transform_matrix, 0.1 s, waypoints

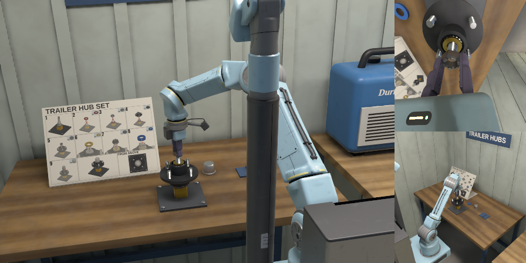R 570 267 183, 0 0 -100, -97 -25 0, 27. Base. Camera -688 385 791, 91 -13 -39, -16 -99 -4
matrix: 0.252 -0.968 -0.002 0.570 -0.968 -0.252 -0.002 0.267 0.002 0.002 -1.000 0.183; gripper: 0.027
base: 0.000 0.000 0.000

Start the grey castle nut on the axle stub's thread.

matrix: 0.252 -0.968 -0.002 0.570 -0.968 -0.252 -0.002 0.267 0.001 0.002 -1.000 0.181; gripper: 0.000
